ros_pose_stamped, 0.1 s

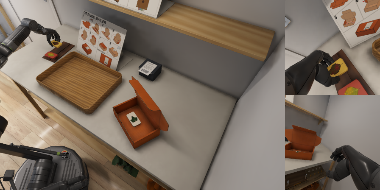R 457 -199 203, 43 45 -79, 86 6 50, 42, tips 15 19 124, 21 75 125, 4 76 125, -12 76 122, -27 78 109. L 73 800 82, 0 0 -100, -52 -86 0, 45, tips 15 -14 125, 21 -74 125, 4 -74 126, -13 -74 122, -27 -70 109. Base. Camera 678 -361 894, 3 62 -78, 100 -4 1
right_pose: {position: {x: 0.4572, y: -0.1986, z: 0.2029}, orientation: {x: 0.604, y: 0.726, z: 0.327, w: 0.022}}
right_gripper: {position: 0.0417}
right_thumb: {thumb_x: 0.0152, thumb_y: 0.0185, thumb_z: 0.1242}
right_index: {index_x: 0.0212, index_y: 0.0750, index_z: 0.1252}
right_middle: {middle_x: 0.0044, middle_y: 0.0755, middle_z: 0.1249}
right_ring: {ring_x: -0.0124, ring_y: 0.0757, ring_z: 0.1216}
right_little: {little_x: -0.0274, little_y: 0.0777, little_z: 0.1090}
left_pose: {position: {x: 0.0728, y: 0.8001, z: 0.0821}, orientation: {x: 0.963, y: -0.268, z: 0.001, w: 0.001}}
left_gripper: {position: 0.0449}
left_thumb: {thumb_x: 0.0153, thumb_y: -0.0142, thumb_z: 0.1245}
left_index: {index_x: 0.0211, index_y: -0.0743, index_z: 0.1255}
left_middle: {middle_x: 0.0037, middle_y: -0.0739, middle_z: 0.1257}
left_ring: {ring_x: -0.0130, ring_y: -0.0737, ring_z: 0.1216}
left_little: {little_x: -0.0270, little_y: -0.0695, little_z: 0.1094}
base: {forward: 0.0000, left: 0.0000, turn_left: 0.000}

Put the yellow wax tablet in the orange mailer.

right_pose: {position: {x: 0.4572, y: -0.1984, z: 0.2030}, orientation: {x: 0.604, y: 0.726, z: 0.328, w: 0.022}}
right_gripper: {position: 0.0418}
right_thumb: {thumb_x: 0.0153, thumb_y: 0.0189, thumb_z: 0.1245}
right_middle: {middle_x: 0.0044, middle_y: 0.0756, middle_z: 0.1249}
right_ring: {ring_x: -0.0123, ring_y: 0.0757, ring_z: 0.1216}
right_little: {little_x: -0.0275, little_y: 0.0778, little_z: 0.1090}
left_pose: {position: {x: 0.0807, y: 0.7924, z: 0.0843}, orientation: {x: 0.962, y: -0.272, z: 0.001, w: 0.001}}
left_gripper: {position: 0.0303}
left_thumb: {thumb_x: 0.0159, thumb_y: -0.0333, thumb_z: 0.1216}
left_index: {index_x: 0.0209, index_y: -0.0638, index_z: 0.1236}
left_middle: {middle_x: 0.0039, middle_y: -0.0673, middle_z: 0.1243}
left_ring: {ring_x: -0.0127, ring_y: -0.0710, ring_z: 0.1213}
left_little: {little_x: -0.0270, little_y: -0.0699, little_z: 0.1094}
base: {forward: 0.0002, left: -0.0001, turn_left: 0.000}
